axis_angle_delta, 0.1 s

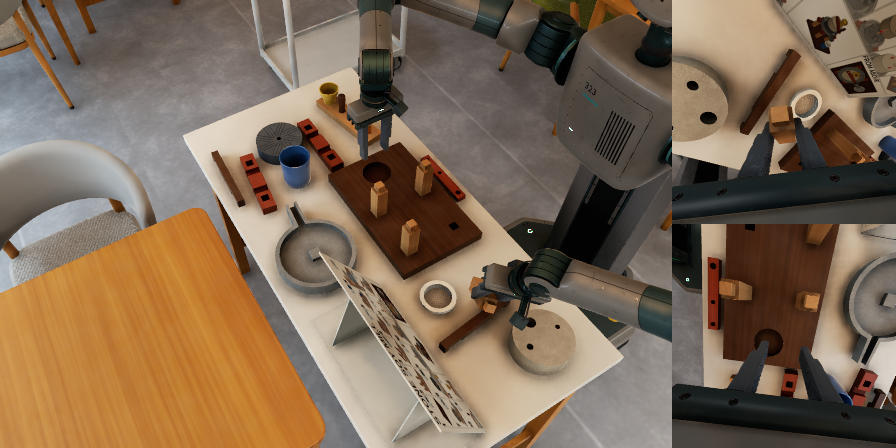R 527 -321 177, 0 0 -100, 100 -1 0, 50. L 537 137 128, 2 -41 -91, 74 -60 29, 32. Base. Camera 1101 530 1258, -28 -52 -81, -86 51 -4

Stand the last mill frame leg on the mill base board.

right position: 0.0 0.0 0.0
left position: -2.9 -5.5 1.2; rotation: 0.53 -0.63 -0.56 18.7; gripper: 2.1
base: 0.0 0.0 0.0
